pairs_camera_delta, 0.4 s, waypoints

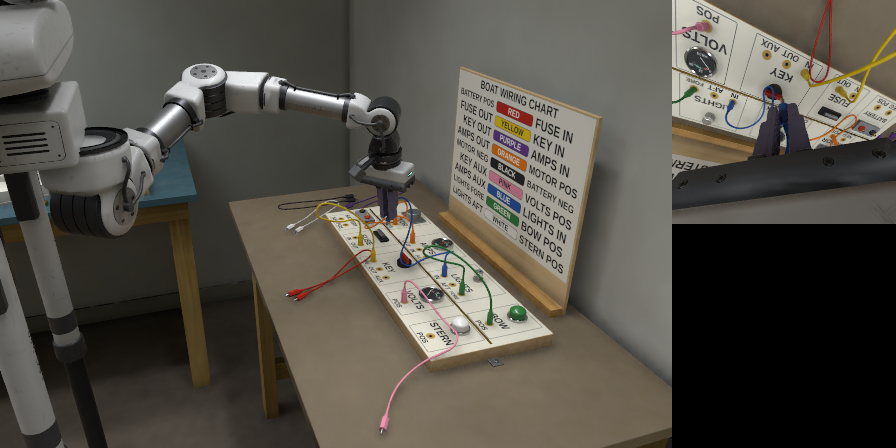R 115 -26 1271, 9 84 53, -83 -23 51, 11. Base. Camera 700, -1 -90 -43

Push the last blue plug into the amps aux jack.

position x=+70 y=-24 z=+44 rotation rx=+21.5 ry=+1.4 rz=-14.2 grip=-11 | base forward=+0 left=+0 turn_left=+0.0
